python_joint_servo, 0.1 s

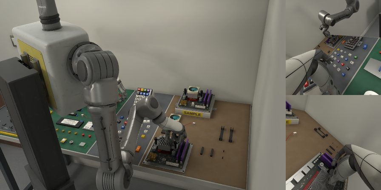R joints -12 15 -34 123 -33 -101 78, 385 -262 65, 1 -2 -100, 60 -80 2, 4, tips 17 36 122, 21 63 124, 7 48 68, -11 46 60. L joints 27 72 -65 139 58 -42 -11, 378 193 132, 0 -1 -100, -14 99 -1, 104, tips 9 10 133, 25 -112 135, 7 -113 135, -11 -113 131. Torso joints 906. Base. Camera -307 -903 880, 54 67 -51, 75 -66 -7
right.servo_j([-0.208, 0.254, -0.595, 2.154, -0.579, -1.759, 1.366])
right.gripper.move(0.004)
right.move_thumb(0.017, 0.036, 0.122)
right.move_index(0.021, 0.063, 0.124)
right.move_middle(0.007, 0.048, 0.068)
right.move_ring(-0.011, 0.046, 0.060)
left.servo_j([0.474, 1.254, -1.129, 2.433, 1.009, -0.730, -0.197])
left.gripper.move(0.104)
left.move_thumb(0.009, 0.010, 0.133)
left.move_index(0.025, -0.112, 0.135)
left.move_middle(0.007, -0.113, 0.135)
left.move_ring(-0.011, -0.113, 0.131)
torso.move(0.906)
base.move(0.000, 0.000, 0.000)

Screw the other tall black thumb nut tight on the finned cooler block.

right.servo_j([-0.249, 0.533, -0.653, 2.274, -0.338, -1.443, 1.122])
right.gripper.move(0.007)
right.move_thumb(0.017, 0.033, 0.121)
right.move_index(0.021, 0.064, 0.124)
left.servo_j([0.476, 1.254, -1.130, 2.431, 1.014, -0.729, -0.200])
